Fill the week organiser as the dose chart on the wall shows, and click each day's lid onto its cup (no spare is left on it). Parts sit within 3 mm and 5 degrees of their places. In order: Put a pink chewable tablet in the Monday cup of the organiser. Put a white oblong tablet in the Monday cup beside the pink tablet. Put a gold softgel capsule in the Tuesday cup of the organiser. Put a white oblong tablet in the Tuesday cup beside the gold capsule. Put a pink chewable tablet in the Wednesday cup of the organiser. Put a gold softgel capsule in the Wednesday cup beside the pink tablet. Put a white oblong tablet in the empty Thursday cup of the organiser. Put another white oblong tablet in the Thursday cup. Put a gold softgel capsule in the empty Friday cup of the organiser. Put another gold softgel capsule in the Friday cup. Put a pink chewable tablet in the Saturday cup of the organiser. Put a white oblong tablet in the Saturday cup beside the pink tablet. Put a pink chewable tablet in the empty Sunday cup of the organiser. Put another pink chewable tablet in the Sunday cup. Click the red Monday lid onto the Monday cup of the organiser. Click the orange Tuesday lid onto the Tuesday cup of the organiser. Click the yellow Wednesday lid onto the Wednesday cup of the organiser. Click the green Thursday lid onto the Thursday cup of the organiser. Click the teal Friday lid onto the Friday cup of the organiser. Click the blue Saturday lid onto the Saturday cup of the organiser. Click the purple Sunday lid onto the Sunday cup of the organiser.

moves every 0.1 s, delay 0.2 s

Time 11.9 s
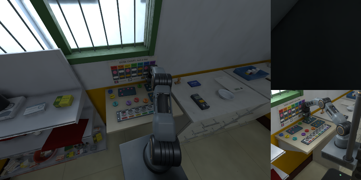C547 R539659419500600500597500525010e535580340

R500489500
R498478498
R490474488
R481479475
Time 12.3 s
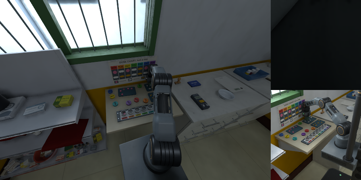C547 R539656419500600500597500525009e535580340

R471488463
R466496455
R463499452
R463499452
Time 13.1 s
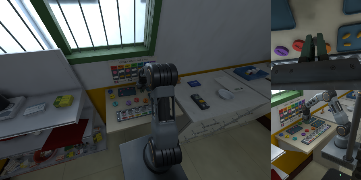C547 R513649386500600501597500525009e525554318

R463499452500500500500
R464499453
R464500453
R463500453
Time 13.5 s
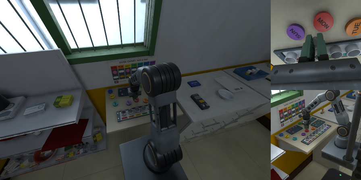C547 R497649365500600501597499525009e520546304

R463501453
R466504457
R476510469
R486515483
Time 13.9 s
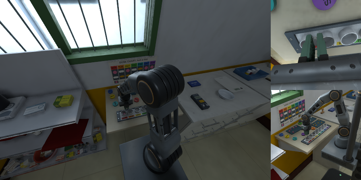C547 R481649344500600501597499525009e516542294

R494511494
hold
hold
hold
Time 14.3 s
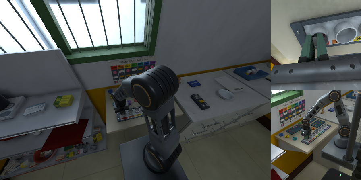C547 R476654337500600501597500525009e513543292

hold
hold
R500500500500500500509
hold
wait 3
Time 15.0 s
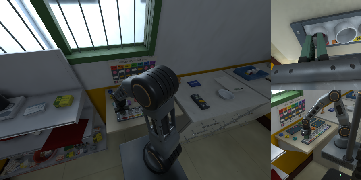C547 R476654337500600501597500525009e513543292

hold
hold
hold
R504492502500502500500
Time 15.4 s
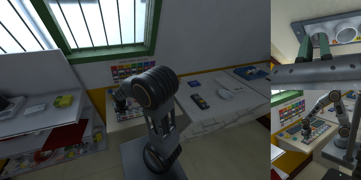C547 R476654337500600501597500525018e513543292

R510485507500504500500
R524486517500506500500
R538493528500507500500
R546497534500507500500
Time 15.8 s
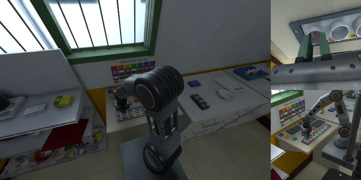C547 R479650340500600501598500521018e515542291

R548500535500507499500
R548501535500508499500
R549501536500508500500
R549500536500508500500
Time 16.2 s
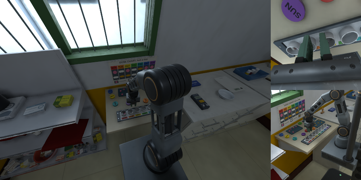C547 R499649354500600500599500510018e521542295

R549500535500508499500
R549501535500508499500
R549501536501508499500
R549501536501508499500
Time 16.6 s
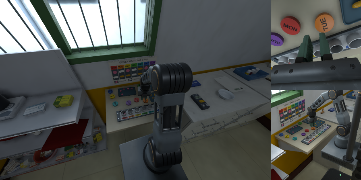C547 R521648369500600500600500498018e527545303

R546502534500507500500
R536506526500506500500
R523509517500505499500
R511506508
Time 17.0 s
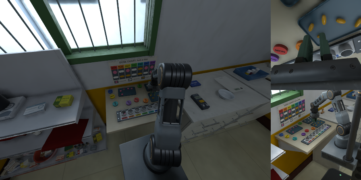C547 R541649384500600500599500487018e534551314

hold
R500500500501500500500
hold
hold
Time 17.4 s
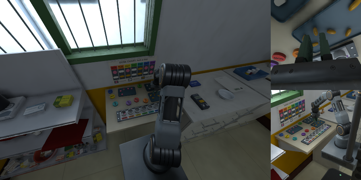C547 R545651387501600500599499483018e537554318

R500508500
R500516500
R500518500
R500514500500500500497
